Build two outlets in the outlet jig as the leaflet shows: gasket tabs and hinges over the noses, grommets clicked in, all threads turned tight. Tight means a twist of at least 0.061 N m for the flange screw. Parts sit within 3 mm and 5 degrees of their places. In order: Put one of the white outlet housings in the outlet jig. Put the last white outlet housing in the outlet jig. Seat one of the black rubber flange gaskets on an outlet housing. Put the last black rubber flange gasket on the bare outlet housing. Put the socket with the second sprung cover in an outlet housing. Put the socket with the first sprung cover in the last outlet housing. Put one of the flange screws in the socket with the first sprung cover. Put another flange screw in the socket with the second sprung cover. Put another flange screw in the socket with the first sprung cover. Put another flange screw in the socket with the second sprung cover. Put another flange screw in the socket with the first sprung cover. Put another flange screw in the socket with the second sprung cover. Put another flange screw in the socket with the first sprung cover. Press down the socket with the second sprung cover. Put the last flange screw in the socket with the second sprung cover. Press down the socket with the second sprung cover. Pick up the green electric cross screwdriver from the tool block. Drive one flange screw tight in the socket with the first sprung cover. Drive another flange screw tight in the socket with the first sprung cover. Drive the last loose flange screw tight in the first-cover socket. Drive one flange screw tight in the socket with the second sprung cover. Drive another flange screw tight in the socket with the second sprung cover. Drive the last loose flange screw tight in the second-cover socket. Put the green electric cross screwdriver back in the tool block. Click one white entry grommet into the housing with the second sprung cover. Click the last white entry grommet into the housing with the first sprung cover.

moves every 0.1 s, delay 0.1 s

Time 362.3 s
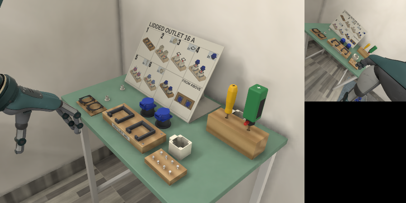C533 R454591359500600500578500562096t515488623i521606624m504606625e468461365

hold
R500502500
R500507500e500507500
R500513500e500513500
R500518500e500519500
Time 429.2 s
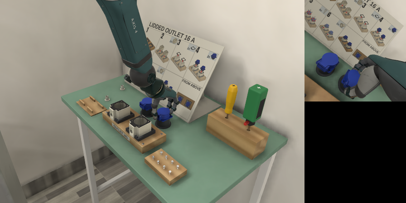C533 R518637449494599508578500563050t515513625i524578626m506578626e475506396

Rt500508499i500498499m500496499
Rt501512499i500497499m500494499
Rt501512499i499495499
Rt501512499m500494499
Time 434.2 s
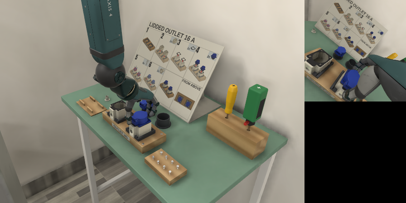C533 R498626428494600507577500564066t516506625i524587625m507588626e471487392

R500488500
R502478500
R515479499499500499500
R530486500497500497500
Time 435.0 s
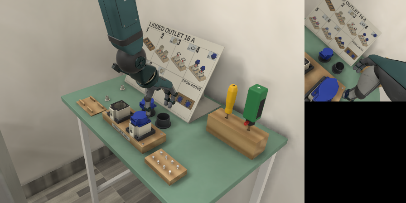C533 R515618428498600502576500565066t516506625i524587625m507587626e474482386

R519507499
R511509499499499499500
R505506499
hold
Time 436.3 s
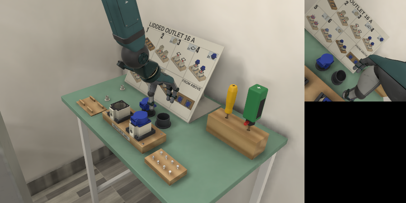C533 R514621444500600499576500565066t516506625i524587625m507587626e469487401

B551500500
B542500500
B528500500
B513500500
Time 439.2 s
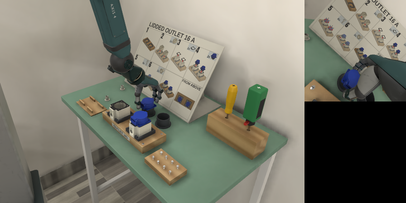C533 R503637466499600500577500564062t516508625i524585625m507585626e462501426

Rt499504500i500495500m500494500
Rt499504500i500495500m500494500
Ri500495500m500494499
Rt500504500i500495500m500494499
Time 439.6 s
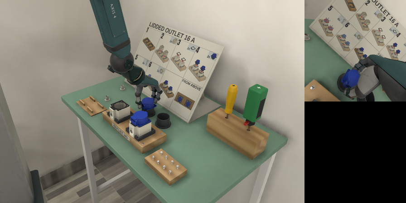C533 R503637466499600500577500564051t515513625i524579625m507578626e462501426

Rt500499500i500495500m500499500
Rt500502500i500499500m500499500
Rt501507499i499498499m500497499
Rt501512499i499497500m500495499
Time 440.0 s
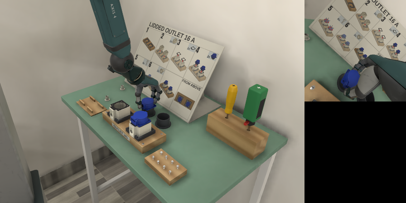C533 R503637466499600500577500564050t515512625i524577626m507577626e462501426

hold
Rt500512499i500494500m500494499
Ri500493499m499493499
hold
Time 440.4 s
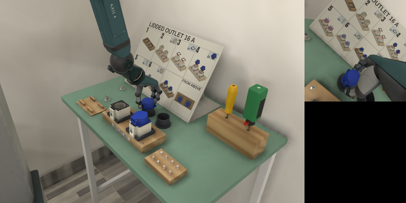C533 R503637466499600500577500564048t515514625i524577626m507577626e462501426

hold
R500485500
R499469500
R498461499
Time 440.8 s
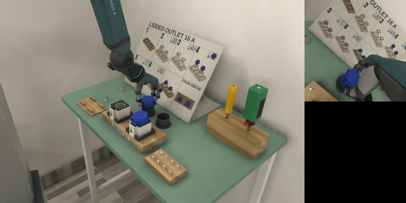C533 R503632466499600500577500564047t515514625i524576626m506576626e461499426

R494461496500500501500
R484471490498500503500
R472485484496499505500
R467494481495499506500
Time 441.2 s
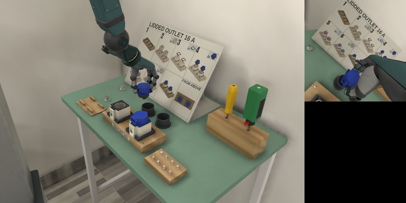C533 R498618462497600498577503564047t515514625i524576626m506576626e457483422

R466499480495499506500
R469501481496500506500
R473502484496500505500
R481506489497499504500
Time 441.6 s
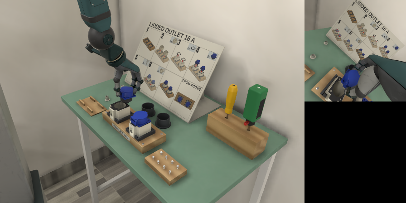C533 R484618453489599492576514564047t515514625i524576626m506576626e453477421

R489510494
R495508498499500501500
R498503500
hold
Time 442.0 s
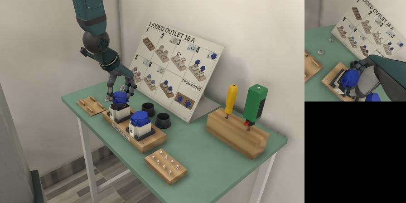C533 R479621451486598489575517564047t515514625i524576626m506576626e453478422

hold
R501502500
R501504501
R502503502
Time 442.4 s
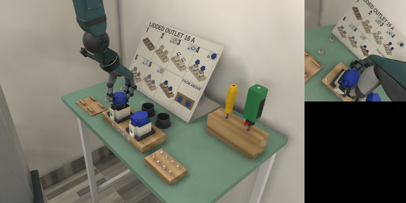C533 R479622451486598489575518564047t515514625i524576626m506576626e453478422

R502501502
R501501501501500499500
R500502500502500498500
R499503499503500496500
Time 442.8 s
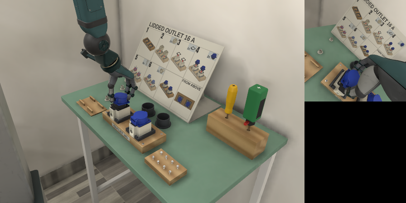C533 R480623451487599490575516564047t515514625i524576626m506576626e454480423

R498503498504500495500
R497504497505501495500
R497505497506502495500
R497505497505502496500
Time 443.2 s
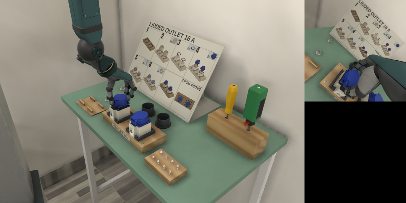C533 R479624451494600497576507564047t515514625i524576626m506576626e455482424

R498504498504502497500
hold
hold
R500500500
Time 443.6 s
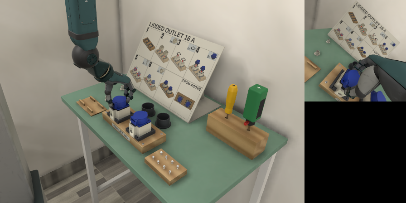C533 R479626450497600502578501563047t515514625i524576626m506576626e456485424

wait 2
R500501500500500499500
R500501501
hold
R500500500500500500500
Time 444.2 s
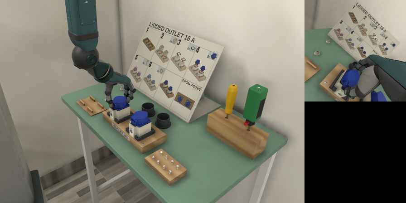C533 R479626450498600503578500563047t515514625i524576626m506576626e456485425

hold
hold
R499500501
R498500501500499500500
hold
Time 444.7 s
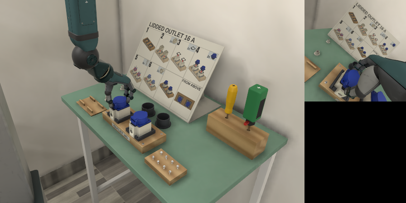C533 R479626451498600503578500563047t515514625i524576626m506576626e456485425

hold
R500499500i499494499m501494498
hold
hold
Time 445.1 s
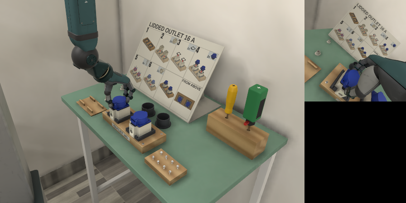C533 R479626451498600502577500564047t515514625i524576626m506576626e456485425

hold
R501500499
hold
R501500500500500500500
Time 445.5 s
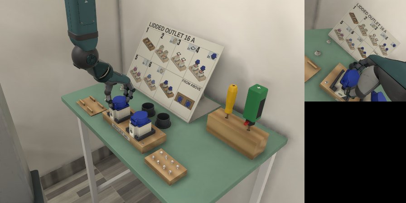C533 R479626450498600502577500563047t515513625i524576625m507576626e456485425

hold
hold
Rt500509499i499496499m500495499
Rt500503500i500499500m500498500
Rt500499500i500501500m500501500
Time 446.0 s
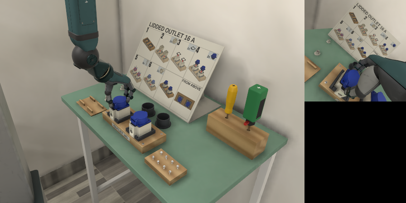C533 R479626451498600502577500563048t515513625i524576625m507576626e456485425

Rt500497500i500503500m500503500
Rt500495500i500505500m500505500
Rt500491500i500511500m500511500
Rt500495500i500509500m499509500
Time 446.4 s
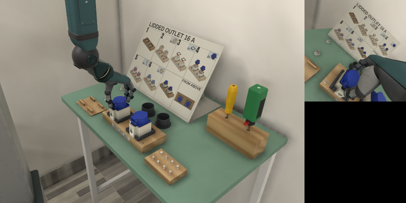C533 R479626451498600502577500563054t515510625i524579625m507579626e456485425

Rt501499500i500505500m499505500
hold
hold
R499498500
R499485500
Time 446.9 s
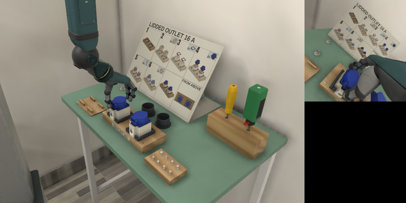C533 R479626451498600502577500563066t515506625i524587626m506587626e456485425

R501474497500501500500
R511479480500506500500
R522489460499511500500
R530496448499514500500
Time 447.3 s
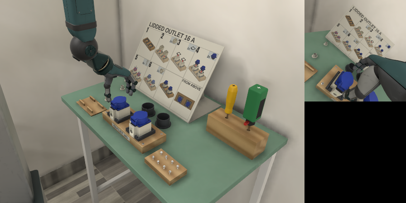C533 R481618447498600503580500560066t515506625i524587626m506587626e455478420

R533499444499515499500
R532500442499515499500
R532501441498515499500
R532504443498514500500
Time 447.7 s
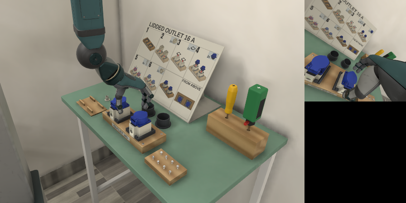C533 R495617425499600502591500541066t515506625i524587626m506587626e464477405

R529509447499513500500
R523518457499510499500
R517527468499507499500
R510530482499504500500
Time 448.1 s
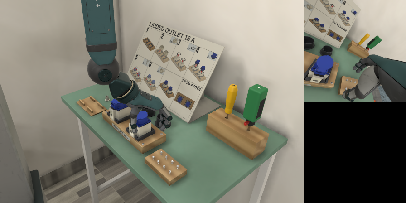C533 R507621404500600501597500523066t515506625i524587626m506587626e471481391

R504527492
R501516496
R500505498
hold
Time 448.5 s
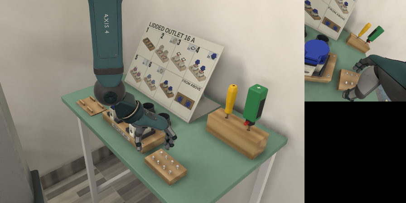C533 R510632399499600500598501520066t515506625i524587626m506587626e477491389

hold
Ri500501500m500499499
Rt500496500i498506500m499488496
Rt500489500i495512500m499469482
Rt500484499i494514499m499462464
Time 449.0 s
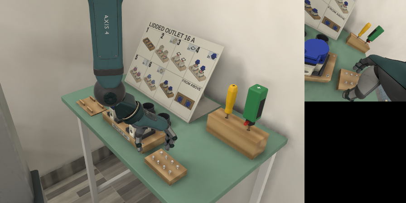C533 R510632399500600500598500520066t515506625i524589626m506584624e477491389

Rt500485498i494512498m500471460
Ri496507498m501486471
Rm501496487
Rm501498493
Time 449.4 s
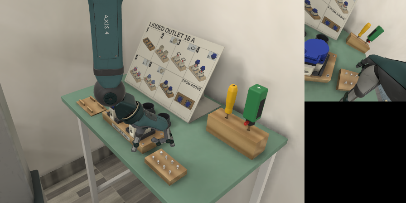C533 R510632399500600500598500520071t515489623i516605624m505545583e477491389

Rm500500495
hold
hold
hold
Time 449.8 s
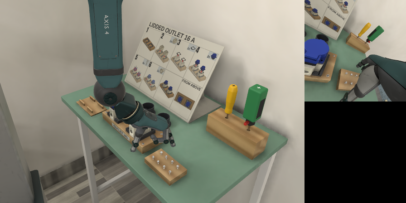C533 R510632399500600500598500520072t515487623i516606624m506544575e477491389

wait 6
R499506501495493498500t500509502i500492502
R499513501491486497500t500517502i500482502
R499516501492488497500t500515501
R499515501495493498500t500511500i500488500
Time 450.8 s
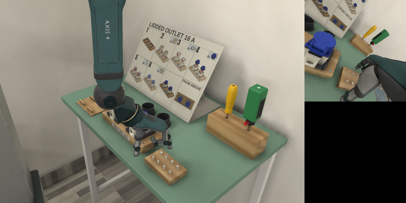C533 R510636399503600492595500532054t515499625i516593626m506544575e477494389

R500508501498497499500t499509500i499489500
Rt499512500i499489500
R500500500t500511500i500489500
Rt500509500i500488500
